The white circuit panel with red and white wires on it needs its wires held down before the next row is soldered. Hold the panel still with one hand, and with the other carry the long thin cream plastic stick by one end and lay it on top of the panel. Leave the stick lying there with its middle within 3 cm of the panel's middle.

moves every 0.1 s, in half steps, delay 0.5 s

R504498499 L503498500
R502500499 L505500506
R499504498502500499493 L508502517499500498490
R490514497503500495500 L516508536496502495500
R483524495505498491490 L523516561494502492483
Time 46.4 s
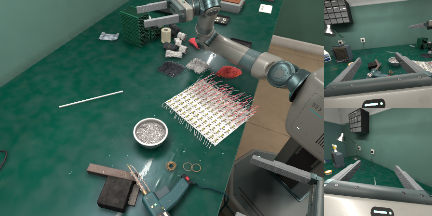C547 R486591443404507473474508596128e566652512 L550616297412507546546495589128e652676234

R473536491506498485500 L531522588491504489500
R464550490508496481490 L536530611489504486486
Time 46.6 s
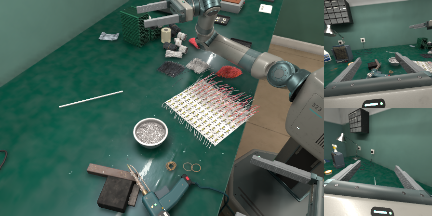C547 R486591443404507473474508596128e566652512 L550616297412507546546495589128e652676234

R455562487510496477500 L542534625485506481500
R449574487511496471490 L544538631481508476486
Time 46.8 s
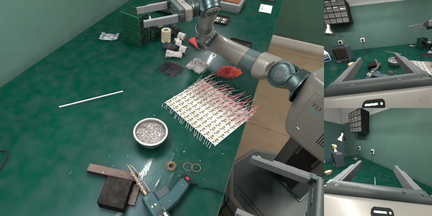C547 R484592442404509473474507596111e566652512 L551617301412509546546495589106e652676234

R447580488512496467500 L547540631481508472500
R450584488514496463489 L548542633479508470486
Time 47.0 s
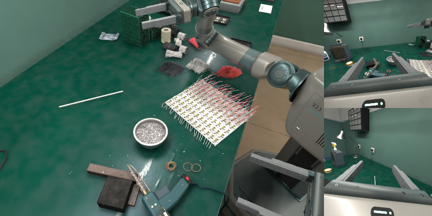C547 R482596442405514473473507596101e566650513 L553619308413513547547496588092e649675235

R453586489514494463500 L550546631478510469500
R456588489516494462490 L548546630477510470486
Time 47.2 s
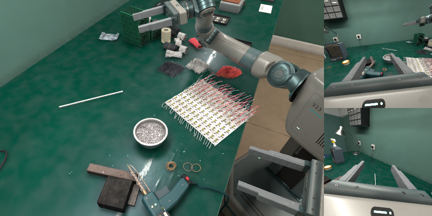C547 R479599441406519472473506596101e568647514 L556621316414517547547497588090e645672237

R457592488516494462500 L547548628475510469500
R460592488516494462490 L547550628475510469486
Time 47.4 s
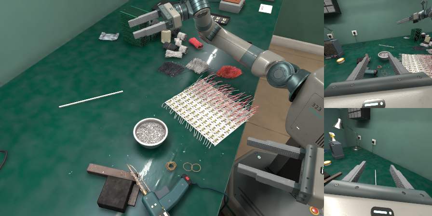C547 R474606440408528472472505596091e571639516 L559624326416526548549498587076e638667239

R463592488516494462500 L550552629475510469500
R466592489516494462490 L552554627475510469466
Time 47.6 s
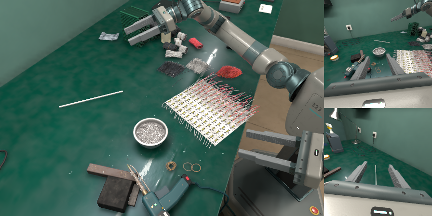C547 R470613439412538472472504596080e576626517 L563628337420535548551498586062e630660243

R469594489516494462500 L550556626477510467500
R471594489516494462490 L549558624478508469500
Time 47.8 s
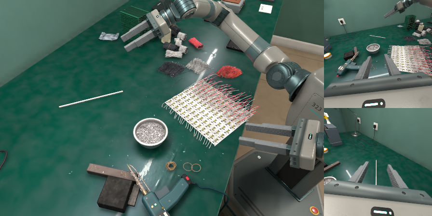C547 R466621438417548473471503596070e577616516 L566632347425545548553500585048e623653249

R475596491514494463500 L550562621478508469500
R477596493513494465496 L550564621478508472500
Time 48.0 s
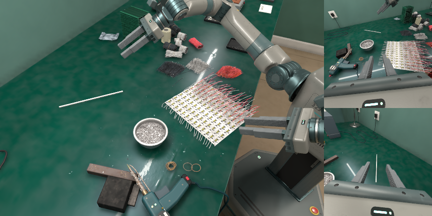C547 R462630437425561474469502595050e575609512 L570637360432557546556501583021e615646257

R479592493512494467500 L548566620479510473500e454446623
R481588495512494470500 L547568618481508476500e463446615
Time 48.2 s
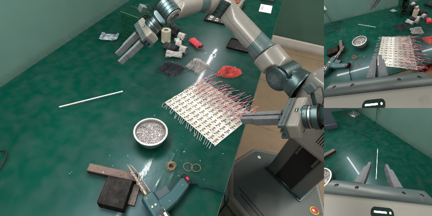C547 R460636437430567476468501595050e572603507 L573640368437564544558501582000e608639266

R485576494511496476500 L542568609487506480500e472460606
R489564496508496481500 L539564599489506483500e480458592
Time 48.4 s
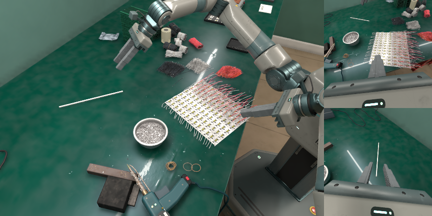C547 R457646436440577478466500594036e568599501 L578647380445573540560501580000e602635276

R493546498506498485500 L532554577493504488500e490462571
R496530498 L523538555494504492500
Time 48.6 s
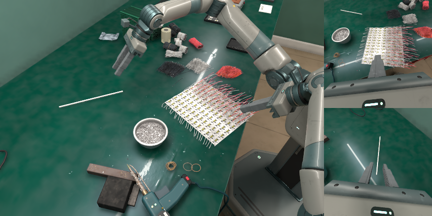C547 R455652436446582480465500594036e563598496 L580651388450578538561501579000e597631287

R500516497503500495500 L516524533
hold
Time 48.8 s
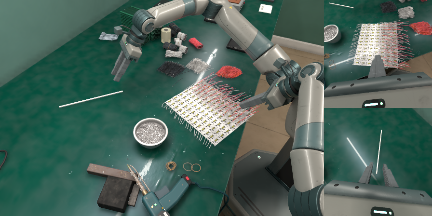C547 R454659435453586482464500593036e559598491 L584656397456583535563501578000e595626296

hold
hold
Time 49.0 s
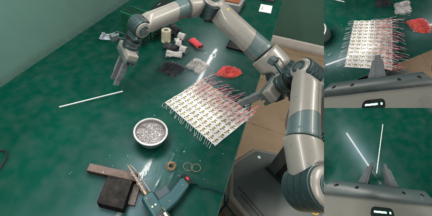C547 R453664435458589483463500593036e556598488 L586661404460585533564500577000e594623302

R503498500
hold
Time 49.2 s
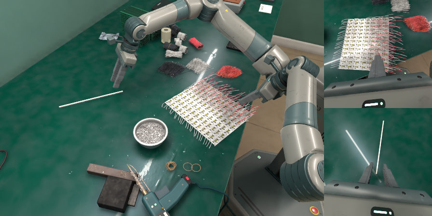C547 R452666435459590484463500593036e555599486 L588664408461587532564501576000e593621306

hold
hold
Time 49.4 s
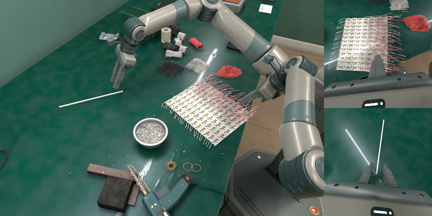C547 R452666435460590484463500593036e555599486 L588665409462587532565500576000e593621307

hold
R504494499 L504496499
hold
R506494501
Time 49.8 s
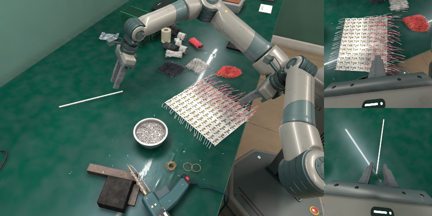C547 R452666435460590484463500593036e555599486 L588665409462587532565500576000e593621307

hold
R504496499
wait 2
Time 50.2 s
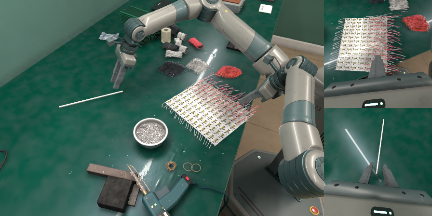C547 R452666435460590484463500593036e555599486 L588664409462587532565500576000e593621307

R502504499 L500504500
R500514497 L497512500
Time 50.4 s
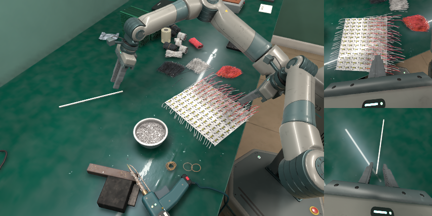C547 R453666435460590484463500593036e555599486 L588664409462587532565500576000e593621307

R498532497 L493528498
R496546495 L492542499500498497500
R498550497 L494546499
R499546498 L497544500
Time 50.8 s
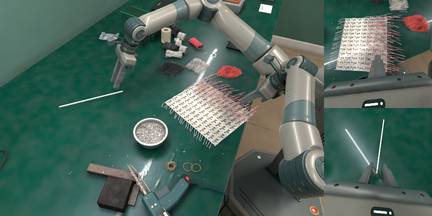C547 R453666435460590484463500593036e555599486 L588664409462587532565500576000e593621307

R500534500 L500534500
R503524500 L503526500
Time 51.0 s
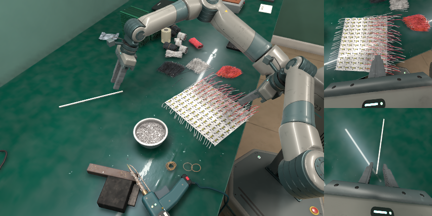C547 R452668435460590484463500593036e554599486 L588666409462587532565500576000e593622306

R504514499
hold
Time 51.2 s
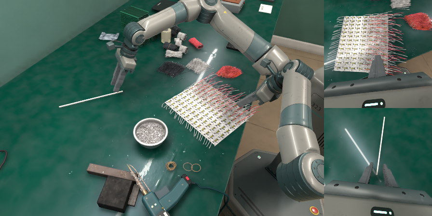C547 R452674434460590484463500593036e553601486 L586671408463587532564499577000e592625306

hold
R503500500500500500464
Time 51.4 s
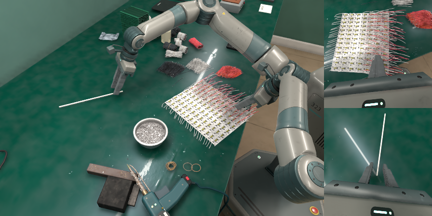C547 R451677434460590484463500593036e553602486 L586674409463587532564499577000e592627306

hold
R503500500
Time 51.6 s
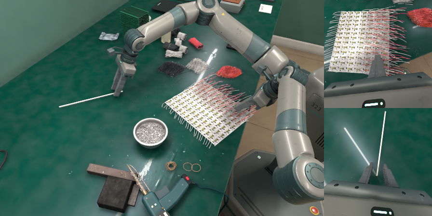C547 R452678434460590484463500593036e553603486 L586675409463587532564499577000e592628306

hold
R501498502 L502500499
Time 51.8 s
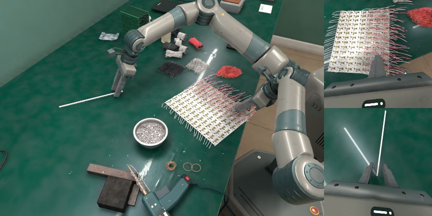C547 R452678434460590484463500593036e553603486 L586675409463587532564499577000e592628306

R501490502
R501478502
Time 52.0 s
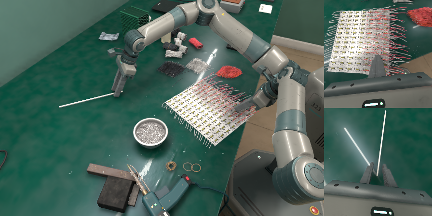C547 R452678434460590484463500593005e552603486 L586675409462587532564499577000e592628306

R502454499
R503432498
R503418498
R503416500
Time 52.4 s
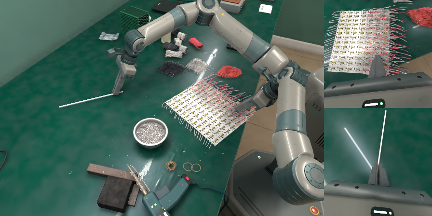C547 R452678434460590484463500593004e552603486 L586675409463587532564499577000e592628306

R503430500
R503448500
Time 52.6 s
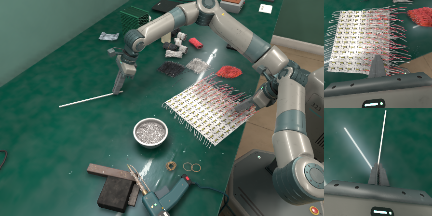C547 R452677434460590484463500593004e553602486 L586675409463587532564499577000e592628306

R503468498
hold
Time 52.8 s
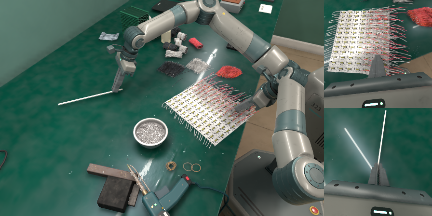C547 R452671434460590484463500593004e554600486 L586675409463587532564499577000e592628306

hold
hold
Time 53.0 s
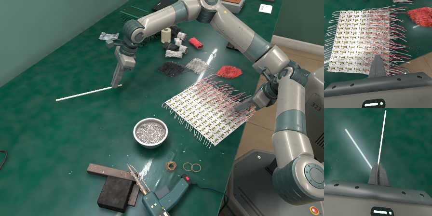C547 R452665434460590484463500593004e554598485 L586675409463587532564499577000e592629306

hold
R509494498500504500500 L502502499
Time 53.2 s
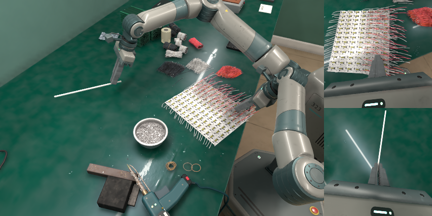C547 R452661434460590484463500593004e554597485 L586675409463587532564499577000e592629306

R516488495500508500500 L502506499
R531482488500518500500
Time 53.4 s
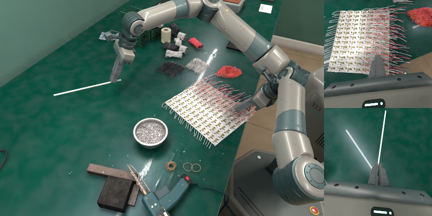C547 R452660434460590484463500593004e555597484 L586675409463587532564499577000e592629306

R549478482500528500500e523458494
R569476474500538500500
R587476468500546500500
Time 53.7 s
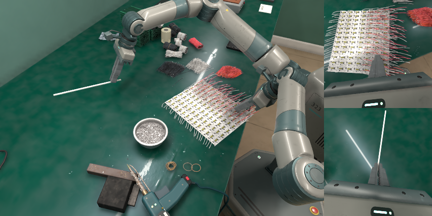C547 R452660434460590484463500593004e555597485 L586675409463587532564499577000e592629306

R600480462500550500500
R609486460500552500500
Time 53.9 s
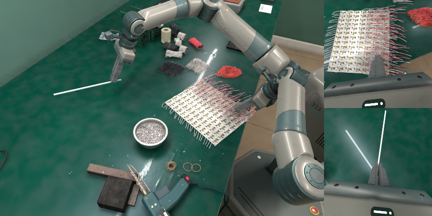C547 R453659434459590485466500594004e556596485 L586675409463587532564499577000e592629306

R612492458499552498500
R615496458499554498500e529440462
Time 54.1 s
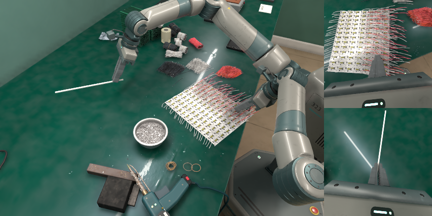C547 R457658432458590488473500596004e558591485 L586675409463587532564499577000e592629306

R615498458499554498500e517454464
R615500458500554497500e503476472
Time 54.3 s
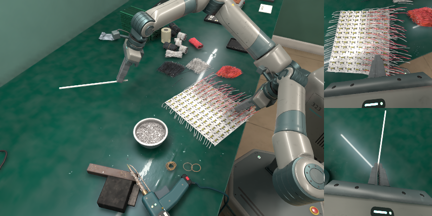C547 R463656429457590494486500599004e562586484 L586675409462587532564499577000e592629306

R615498458500552500500e491492476
R615498458500552500500e482500474
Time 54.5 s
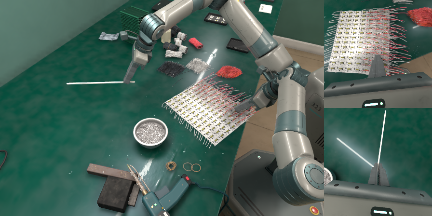C547 R472655426456590500500500600004e566580481 L586675409462587532564499577000e592629306

R613496457500552500500e481496466
R615496455499554498500e475500461
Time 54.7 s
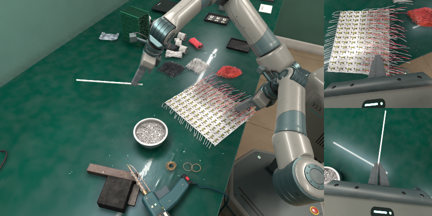C547 R481655423457590506515500599004e568575478 L586675409462587532564499577000e592629306

R615498455499554498500e469504458
R618498456499554498500e466506453
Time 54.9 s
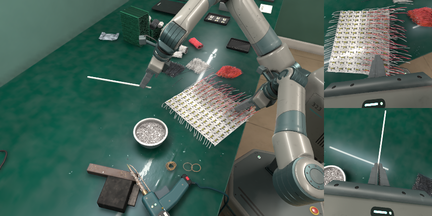C547 R490655419458590512529500596004e568574477 L586676409462587532564499577000e592629306

R618498456499552498500e468502446
R618498456500552497500e467502442
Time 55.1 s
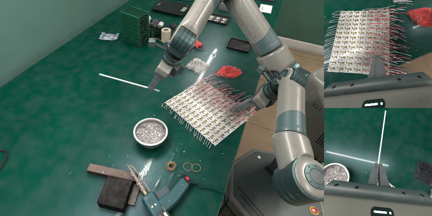C547 R501655415461590520546500589004e567573474 L586676409462587532564499577000e592629306

R618500453500552497500e475494436
R618502453500554497500e475496433
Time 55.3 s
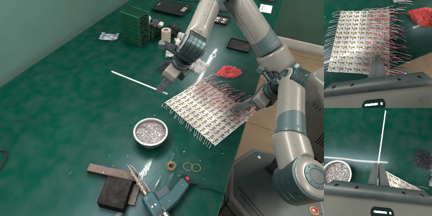C547 R508655412463590524555501583004e565573471 L586676409462587532564499577000e592629306

R618504453499554498500e480492429
R618510453499554498500e476498430
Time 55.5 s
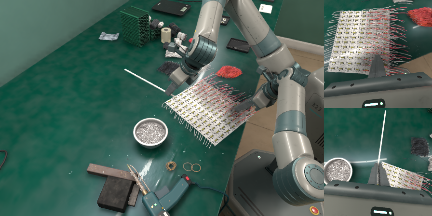C547 R519655408468590530570501572004e563573467 L586676409462587532564499577000e592629306

R618520453499552498500e468508431
R614530454500552497500e463518430
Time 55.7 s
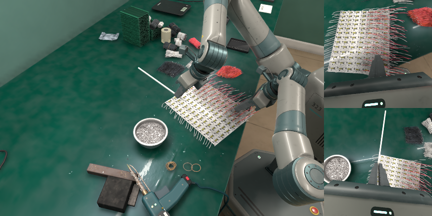C547 R526655406472590533577501564004e561572463 L586676409462587532564499577000e592629306

R603546457500546497500e454534432
R590560462500538497500e445550439
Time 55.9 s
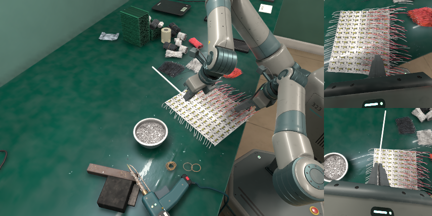C547 R538655401478590538587501549004e560571457 L586676409462587532564499577000e592629306

R566568471498526497500e440562450
R544568481498516497500e449556464
